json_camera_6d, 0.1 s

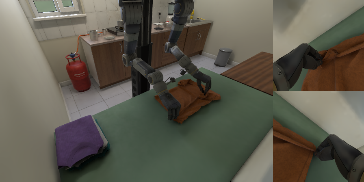R 208 139 679, 18 91 37, 47 25 -84, 0, tips 17 38 125, 17 51 125, 5 44 124, -13 47 121, -27 49 109. L 452 2 828, 28 88 39, -70 -9 71, 0, tips 16 -40 124, 24 -52 126, 3 -47 125, -13 -47 122, -28 -49 110. Base. Camera 1354, -2 -79 -61
{"right": {"position": [0.208, 0.139, 0.679], "rotation": [0.862, -0.328, 0.387, 0.474, 0.253, -0.843], "gripper": 0.000, "thumb": [0.017, 0.038, 0.125], "index": [0.017, 0.051, 0.125], "middle": [0.005, 0.044, 0.124], "ring": [-0.013, 0.047, 0.121], "little": [-0.027, 0.049, 0.109]}, "left": {"position": [0.452, 0.002, 0.828], "rotation": [-0.660, 0.471, -0.585, -0.695, -0.088, 0.713], "gripper": 0.000, "thumb": [0.016, -0.040, 0.124], "index": [0.024, -0.052, 0.126], "middle": [0.003, -0.047, 0.125], "ring": [-0.013, -0.047, 0.122], "little": [-0.028, -0.049, 0.110]}, "base": [0.000, 0.000, 0.000]}

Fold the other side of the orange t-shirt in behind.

{"right": {"position": [0.208, 0.139, 0.679], "rotation": [0.862, -0.328, 0.387, 0.475, 0.253, -0.843], "gripper": 0.001, "thumb": [0.018, 0.062, 0.114], "index": [0.019, 0.036, 0.120], "middle": [0.005, 0.040, 0.122], "ring": [-0.013, 0.048, 0.121], "little": [-0.027, 0.050, 0.109]}, "left": {"position": [0.458, 0.007, 0.820], "rotation": [-0.679, 0.461, -0.571, -0.680, -0.103, 0.726], "gripper": 0.000, "thumb": [0.017, -0.062, 0.115], "index": [0.020, -0.038, 0.120], "middle": [0.005, -0.041, 0.122], "ring": [-0.013, -0.048, 0.122], "little": [-0.028, -0.049, 0.110]}, "base": [0.000, 0.000, 0.000]}
